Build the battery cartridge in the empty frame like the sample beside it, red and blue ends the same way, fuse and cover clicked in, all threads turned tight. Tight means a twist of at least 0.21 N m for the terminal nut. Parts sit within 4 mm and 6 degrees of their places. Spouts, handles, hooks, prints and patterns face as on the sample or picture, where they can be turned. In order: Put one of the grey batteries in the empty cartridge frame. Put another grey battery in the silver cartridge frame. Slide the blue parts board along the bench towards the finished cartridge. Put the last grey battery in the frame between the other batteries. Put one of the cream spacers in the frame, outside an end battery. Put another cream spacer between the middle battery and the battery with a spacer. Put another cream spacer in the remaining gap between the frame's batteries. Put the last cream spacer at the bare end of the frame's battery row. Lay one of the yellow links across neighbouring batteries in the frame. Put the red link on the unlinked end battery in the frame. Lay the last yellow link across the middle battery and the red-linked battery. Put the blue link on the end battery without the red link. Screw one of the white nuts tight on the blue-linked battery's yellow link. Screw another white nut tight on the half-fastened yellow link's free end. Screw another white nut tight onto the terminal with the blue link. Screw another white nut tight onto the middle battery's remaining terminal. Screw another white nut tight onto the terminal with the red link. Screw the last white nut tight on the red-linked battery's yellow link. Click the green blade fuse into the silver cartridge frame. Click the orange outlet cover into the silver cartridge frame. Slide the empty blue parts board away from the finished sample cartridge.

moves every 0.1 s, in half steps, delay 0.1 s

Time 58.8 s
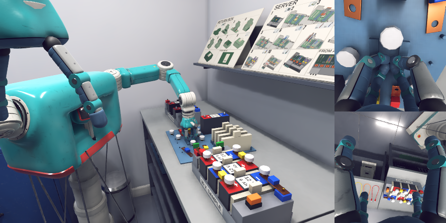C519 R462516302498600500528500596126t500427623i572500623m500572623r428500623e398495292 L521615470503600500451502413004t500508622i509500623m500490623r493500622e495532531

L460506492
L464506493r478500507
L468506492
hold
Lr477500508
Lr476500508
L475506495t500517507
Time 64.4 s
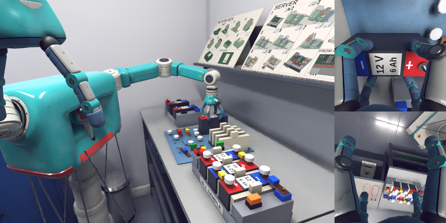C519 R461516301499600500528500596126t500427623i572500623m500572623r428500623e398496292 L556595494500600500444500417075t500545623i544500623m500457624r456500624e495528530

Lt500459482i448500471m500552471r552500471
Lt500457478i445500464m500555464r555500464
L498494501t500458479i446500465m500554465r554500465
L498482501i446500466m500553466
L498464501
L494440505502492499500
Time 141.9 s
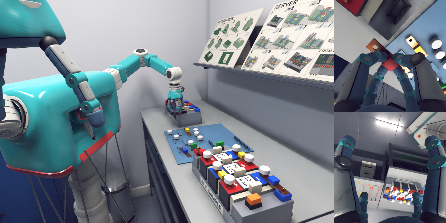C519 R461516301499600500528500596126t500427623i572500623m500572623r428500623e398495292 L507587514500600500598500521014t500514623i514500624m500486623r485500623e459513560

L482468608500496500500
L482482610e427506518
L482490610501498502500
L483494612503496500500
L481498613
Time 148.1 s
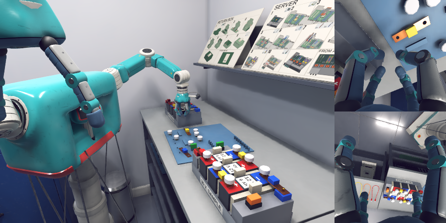C519 R461516301499600500528500596126t500427623i572500623m500572623r428500623e398495292 L518595507500600501539501408029t500521623i521500623m500479623r479500623e471514553

L512542454499526498500
L507534474500516500500
L503522487500508500500
L499510496
hold
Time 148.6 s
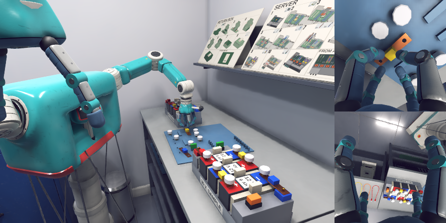C519 R461516301499600500528500596126t500427623i572500623m500572623r428500623e398495292 L521606496500600501519501402029t500521623i521500623m500479623r479500623e482519546

hold
L498504501
L497512500498498501500
L497520500
L497522500
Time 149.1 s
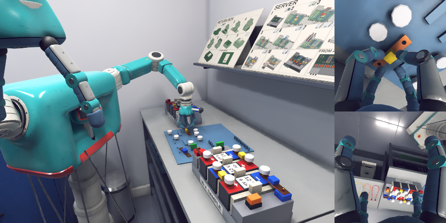C519 R461516301499600500528500596126t500427623i572500623m500572623r428500623e398495292 L521608495500600500519500402029t500521623i521500623m500479623r479500623e482520545

L500518500
L500512500
L498506501
hold
hold
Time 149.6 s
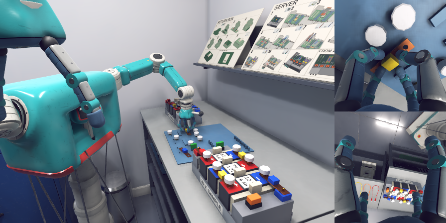C519 R461516301499600500528500596126t500427623i572500623m500572623r428500623e398495292 L521612495499600500519500402029t500521623i521500623m500479623r479500623e484522545

hold
Lt500496500i496500500m500505500r505500500
hold
Lt500496500i495500500m500505500r505500500
Lt500496500i495500500m500505500r505500500
Lt500496500i495500500m500505500r505500500
Lt500501500i495500500m500501500r505500500
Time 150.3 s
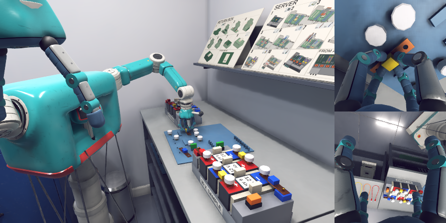C519 R461516301499600500528500596126t500427623i572500623m500572623r428500623e398495292 L521612495499600500519500402020t500517623i516500623m500483624r484500623e484522545

Lt500499499i498500499m500503498r502500499
Lt500493497i491500495m500511495r509500495
Lt500487494i484500491m500518491r516500491
Lt500485492i480500488m500521488r520500488
L500490500t500486493i481500489
L498474501t500487493
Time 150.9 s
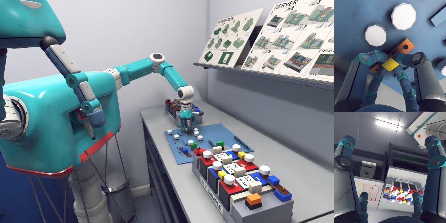C519 R461516301499600500528500596126t500427623i572500623m500572623r428500623e398495292 L521612495499600500519500402016t500515623i515500623m500485623r486500623e484522545

L500452510
L502434524
L503420539500498500500
L503412552
L505414563500498500500
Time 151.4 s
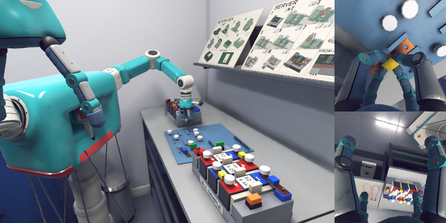C519 R461516301499600500528500596126t500427623i572500623m500572623r428500623e398495292 L522597501500600500520500402016t500515623i514500623m500485623r487500623e478517549

L505422573
L507440585500498500500
L510464595500496500500
L511482602
L511492605503496500500
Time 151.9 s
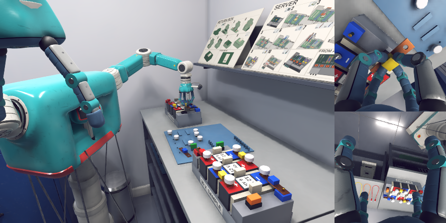C519 R461516301499600500528500596126t500427623i572500623m500572623r428500623e398495292 L524582523500600499522499403016t500515623i514500623m500485623r487500623e464513558

L509496606
L509498606500498500500
L509498606500498500500
L511500605500496500500
L510504600
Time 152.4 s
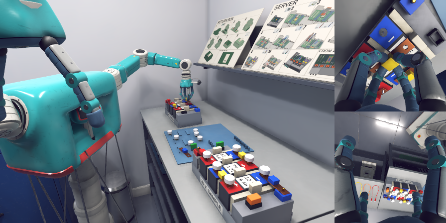C519 R461516301499600500528500596126t500427623i572500623m500572623r428500623e398495292 L528582551500600500525500403016t500515623i514500623m500485623r487500623e458514561

L509506593502498499500e512502496
L507510575503498500500
L505514547
L500516526
hold
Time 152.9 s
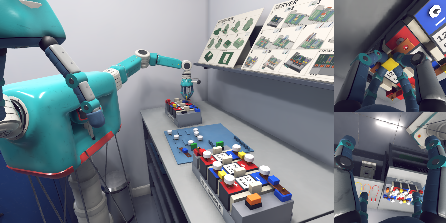C519 R461516301499600500528500596126t500427623i572500623m500572623r428500623e398495292 L530585571499600500527500404016t500515623i514500623m500485623r487500623e460515560

hold
hold
hold
hold
L500498500497498500500
L500500500
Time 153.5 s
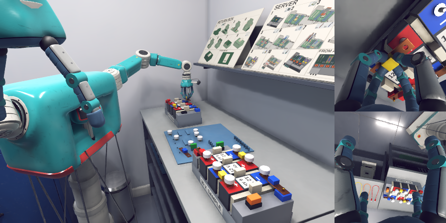C519 R461516301499600500528500596126t500427623i572500623m500572623r428500623e398495292 L530586571500600500527500404016t500515623i514500623m500485623r487500623e461516560

L498504501
L498506501
L497506500
L499506498
L500508500
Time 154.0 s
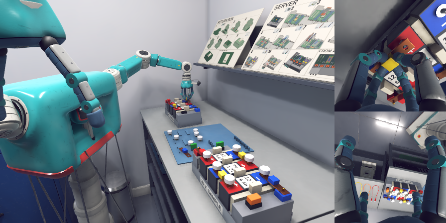C519 R461516301499600500528500596126t500427623i572500623m500572623r428500623e398495292 L530588571500600499527499404016t500515623i514500623m500485623r487500623e461516560

L498508501
L498508501
L497508500
hold
L500500500
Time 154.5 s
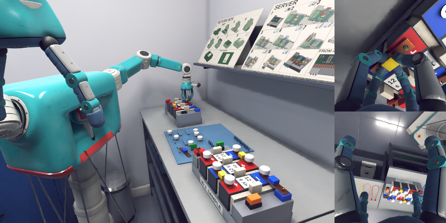C519 R461516301499600500528500596126t500427623i572500623m500572623r428500623e398495292 L530590571500600499527499404016t500515623i514500623m500485623r487500623e462517560

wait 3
Lt500493497i490500495m500510495r510500495
Lt500501500i499500500m500501500r501500500
Lt500502500i501500500m500499500r499500500
Lt500503500i503500500m500497500r497500500
Lt500503500i504500500m500496500r496500500
Lt500503500
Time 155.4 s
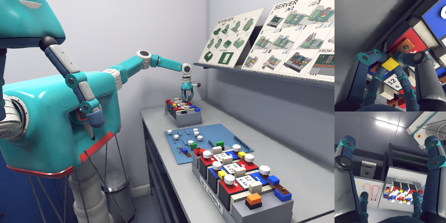C519 R461516301499600500528500596126t500427623i572500623m500572623r428500623e398495292 L530590571500600499527499404021t500518623i516500623m500484623r485500623e462517560

L497498500t500502500i503500500m500496500r497500500
Lm500496500
hold
Lm500498500
Lm500500501
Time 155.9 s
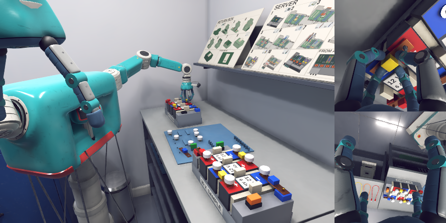C519 R461516301499600500528500596126t500427623i572500623m500572623r428500623e398495292 L530590571500600499527499404027t500520623i520500623m500479623r481500623e462517560

hold
L500488500m500501500
L499472498
L496464480500506500500m500499500r499500500
L492466449500514500500m500499500r498500500
L490476418500522500500t500501500i501500500
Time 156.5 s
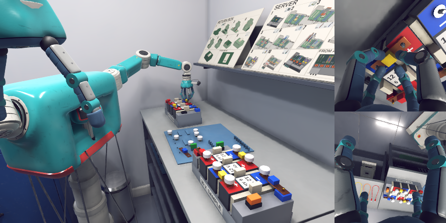C519 R461516302499600500528500596126t500427623i572500623m500572623r428500623e398495292 L530586570500600499526499403027t500520623i520500623m500480623r481500623e461516560

L488486399500528500500
L486494390500530500500
L486498388500530500500
L487500386500532500500
L486500388498532501500
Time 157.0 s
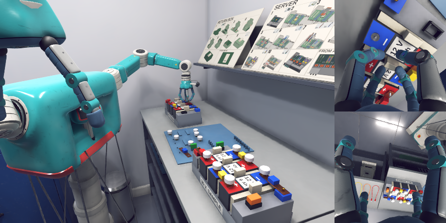C519 R461516301499600500528500596126t500427623i572500623m500572623r428500623e398495292 L526583544500600500502500400029t500521623i521500623m500479623r479500623e458514561

L486504388497530500500e530492483
L486512388499530498500
L486520390500530500500
L486526390500530500500
L487526392500530500500
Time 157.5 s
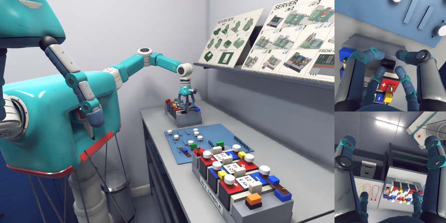C519 R461516301499600500528500596126t500427623i572500623m500572623r428500623e398495292 L522586514500600500473500404029t500521623i521500623m500479623r479500623e467513556

L487526392499530498500e559504455
L484528392497530500500e563502444
L486526390500528500500
L486526390500528500500
L486526390500530500500
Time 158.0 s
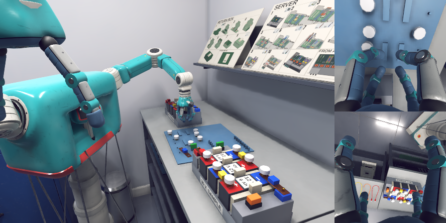C519 R461516301499600500528500596126t500427623i572500623m500572623r428500623e398495292 L519594484500600500448500415029t500521623i521500623m500479623r479500623e484514542

L484526392500530500500
L486524390499530498500e553516410
L487524395499528498500
L487522405499526498500
L488524425498522501500
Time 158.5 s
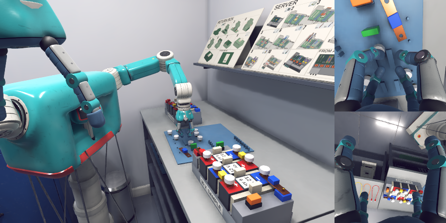C519 R461516301499600500528500596126t500427623i572500623m500572623r428500623e398495292 L515601455500600500427500432029t500521623i521500623m500479623r479500623e499519519

L493526454500514500500
L497522477
L498510494499502498500
hold
hold
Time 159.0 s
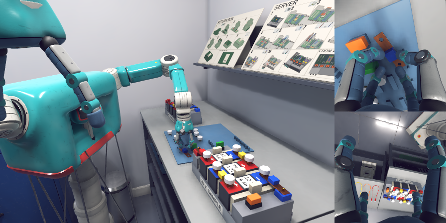C519 R461516301499600500528500596126t500427623i572500623m500572623r428500623e398495292 L513607444500600500419500441029t500521623i521500623m500479623r479500623e503524508

hold
Lm500496500
Lm500494501
Lm500493501
Lm500493501
Lm500493501
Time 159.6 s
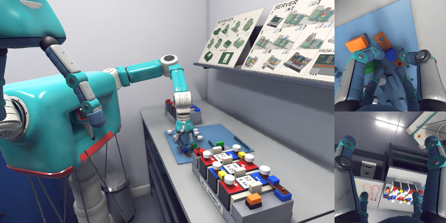C519 R461516301499600500528500596126t500427623i572500623m500572623r428500623e398495292 L513607444500600500419500441033t500521623i521500623m500475624r479500623e503524509

Lm500493501
Lm500492501
L500498500m500492501
Lm500492501
Lm500494500
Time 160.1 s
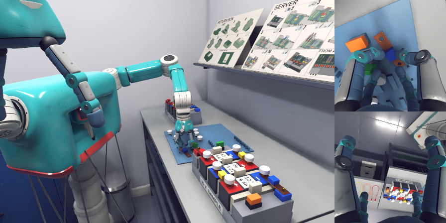C519 R461516301499600500528500596126t500427623i572500623m500572623r428500623e398495292 L513607444500600500419500441042t500521623i521500623m500466625r479500623e503524509

Lm500494500
Lm500495499
Lm500495499
Lm500495499
Lm500494499
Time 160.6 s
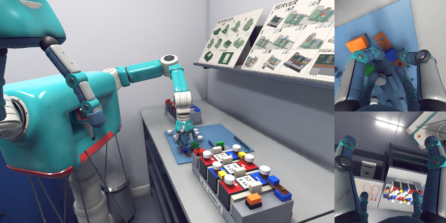C519 R461516301499600500528500596126t500427623i572500623m500572623r428500623e398495292 L513607444500600500419500441049t500521623i521500623m500458625r479500623e503524509

L498500501m500494499
L497506503501500502500m500494499
L495514504
L496520501m500497500
L496522501
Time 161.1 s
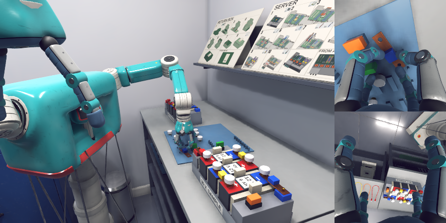C519 R461516301499600500528500596126t500427623i572500623m500572623r428500623e398495292 L513609444500600501419500441057t500521623i521500623m500450623r479500623e503525508

L498518501m500499500
L498512501
hold
hold
hold
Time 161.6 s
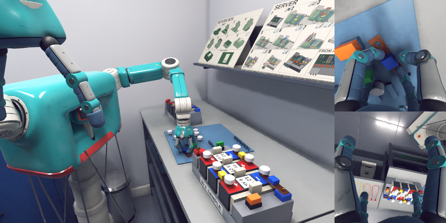C519 R461516301499600500528500596126t500427623i572500623m500572623r428500623e398495292 L513614444500600501419500441059t500521623i521500623m500449623r479500623e503528508

Li496500500r504500500
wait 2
Li496500500r504500500
Lr504500500
Li496500500
Lr504500500
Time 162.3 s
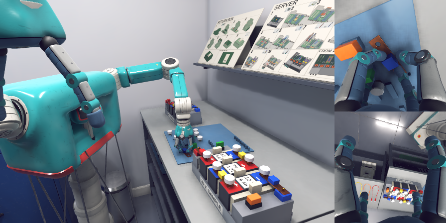C519 R461516301499600500528500596126t500427623i572500623m500572623r428500623e398495292 L513614444500600500419500441059t500521623i517500624m500449623r483500624e503528508

Li496500500
Lr504500500
Li496500500
Lr504500500
Li496500500
L500498500
L500488500
L499476498
L499466498
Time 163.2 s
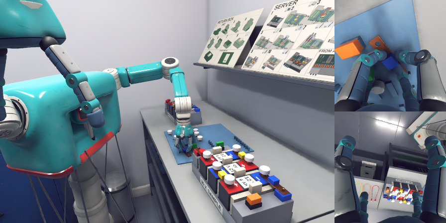C519 R461516301499600500528500596126t500427623i572500623m500572623r428500623e398495292 L513612444500600501419500441059t500521623i517500626m500449623r484500626e503527508

L498466501
L497478503
L498490501
hold
hold
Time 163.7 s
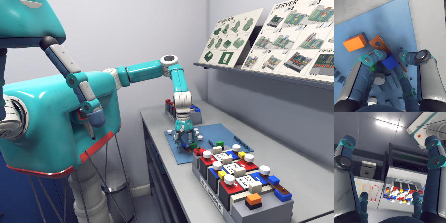C519 R461516301499600500528500596126t500427623i572500623m500572623r428500623e398495292 L513607444500600500419500441059t500521623i517500626m500449623r484500626e503524509

L500482503t500496500i492500497m500505500r507500497
L502468512
L510462538500502500500t500496500e485470535
L516464567500504500500t500496500i493500497m500505500
L521466586500504500500t500496500m500505500
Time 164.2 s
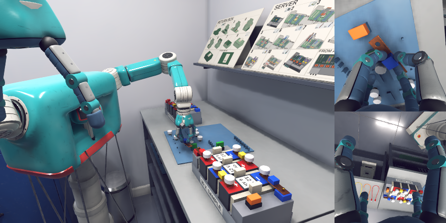C519 R461516301499600500528500596126t500427623i572500623m500572623r428500623e398495292 L515601450500600500419500442050t500517623i516500626m500453623r484500626e501521513

L524470596500504500500t500496500m500505500
L525472601500506500500t500501500m500505500
L525472601501506502500t500501500m500505500
L525472601501506502500m500505500
L527472599m500505500
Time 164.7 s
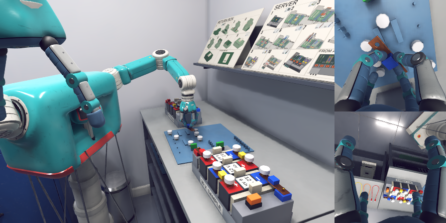C519 R461516301499600500528500596126t500427623i572500623m500572623r428500623e398495292 L522594475499600500416499446043t500516623i516500626m500460623r484500626e491517533

L526472598500504500500m500505500e455488549
L526470598500506500500m500505500e456488544
L526468598502506499500m500505500e458492540
L524466599502504499500m500505500e461494534
L526468598500504500500m500505500
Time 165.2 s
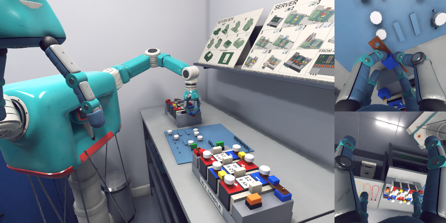C519 R461516301499600500528500596126t500427623i572500623m500572623r428500623e398495292 L529587501500600500414500450036t500516623i516500626m500467623r484500626e479514547

L526470598500506500500m500505500
L525480601m500505500
L525488601500504500500m500506500
L524496596500506500500m500506500
L520504584m500506500
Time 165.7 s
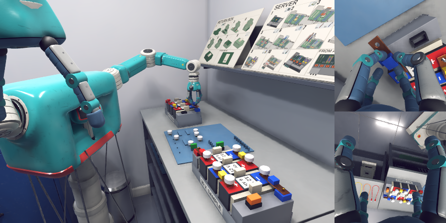C519 R461516301499600500528500596126t500427623i572500623m500572623r428500623e398495292 L537582528499600499412499453029t500516623i516500626m500474623r484500626e471514553

L514514555503504500500m500506499
L508522529m500506499
L503516510m500505500
Lm500504500
Lm500504500
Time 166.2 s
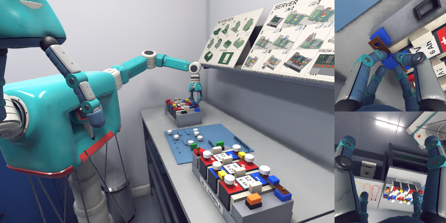C519 R461516301499600500528500596126t500427623i572500623m500572623r428500623e398495292 L540586538499600500410499456021t500516623i516500626m500482623r484500626e471517554

Lm500505500
Lm500505500
Lt500498499i492500496m500501499r508500496
L496498501499504498500t500493497i484500492m500508495r516500492
L496498501496510498500t500488494i477500487m500515491r523500487
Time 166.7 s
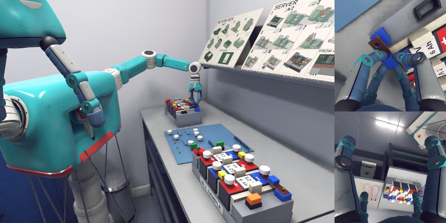C519 R461516301499600500528500596126t500427623i572500623m500572623r428500623e398495292 L540586538499600500410500456018t500516623i516500626m500484623r484500626e471517554

L496498501494512499500t500486493i473500484m500519489r527500484
Lm500518490
L498502501r526500485
L498506501
L497508500
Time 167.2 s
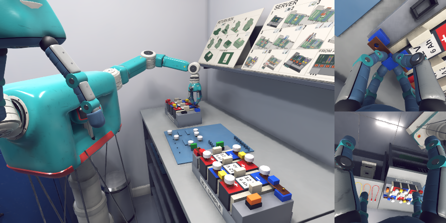C519 R461516301499600500528500596126t500427623i572500623m500572623r428500623e398495292 L539587539500600498408499461015t500514623i515500625m500486622r485500625e471517555

L499508498
L500508500
L498508501
L498506501
hold
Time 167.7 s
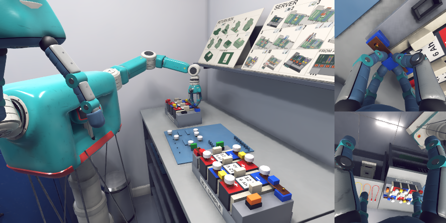C519 R461516301499600500528500596126t500427623i572500623m500572623r428500623e398495292 L539589539500600498408499461015t500514623i515500625m500486622r485500625e471518555

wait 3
Lt500491495i480499489m500513494r520499489
Lt500497498i493500497m500504498r507500497
Lt500501500i501500500m500499500r499500500
Lt500502500i502500500m500498500r498500500
Lt500503500i503500500m500497500r497500500
Lt500504500i504500500m500496500r496500500
Lt500506500i507500498m500494500r492500498
Lt500503500i504500498m500496500
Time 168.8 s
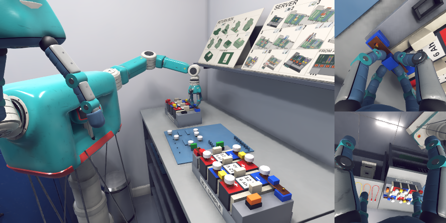C519 R461516301499600500528500596126t500427623i572500623m500572623r428500623e398495292 L539590539500600498408499461022t500518623i519500625m500482622r483500625e471518555

Li502500498r495500498
Li500500499r500500499
Lm500500501
Lr502500500
L500494500
L500488500
L499480498
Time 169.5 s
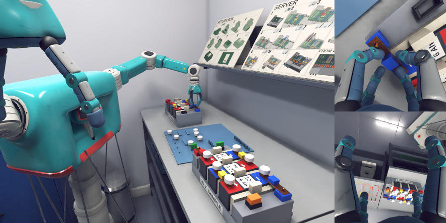C519 R461516301499600500528500596126t500427623i572500623m500572623r428500623e398495292 L539590539500600498408499461029t500521623i522500623m500479623r478500623e471518555

L497472500
L498468501
L498476501
hold
hold
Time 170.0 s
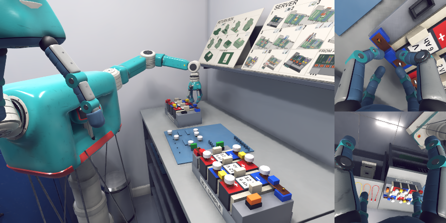C519 R461516301499600500528500596126t500427623i572500623m500572623r428500623e398495292 L539584539500600498408499461029t500521623i522500623m500479623r478500623e470516555

hold
hold
hold
L497500500
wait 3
L496494495500492500500t500503500i502500500m500497500r497500500
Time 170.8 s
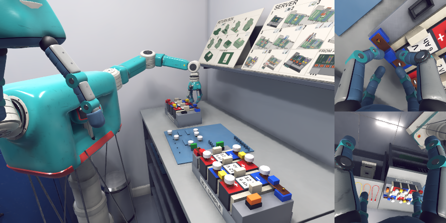C519 R461516301499600500528500596126t500427623i572500623m500572623r428500623e398495292 L539584538500600498408499461029t500521623i522500623m500479623r478500623e470516555

L491490492501482502500
L483490483501466502500i502500500e491490502
L475494476500452500500r499500500e490488503
L469496468500438500500
L465498464500430500500
